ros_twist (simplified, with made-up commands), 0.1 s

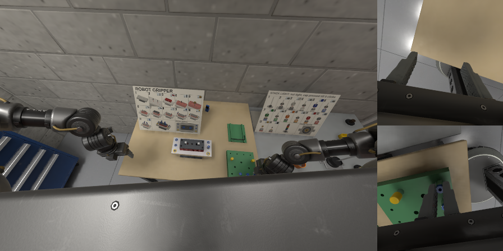R 218 -379 54, 0 0 -100, -99 14 0, 11. L 336 316 151, 0 0 -100, 0 -100 0, 76. Base. Camera 117 -5 793, 51 -3 -86, -6 -100 0

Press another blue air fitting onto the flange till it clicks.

right_twist: {linear: {x: 0.006, y: 0.005, z: 0.086}, angular: {x: 0.00, y: 0.00, z: 0.00}}
right_gripper: {position: 0.000}
left_twist: {linear: {x: 0.000, y: 0.000, z: 0.000}, angular: {x: 0.00, y: 0.00, z: 0.00}}
left_gripper: {position: 0.076}
cmd_vel: {linear: {x: 0.000, y: 0.000}, angular: {z: 0.00}}
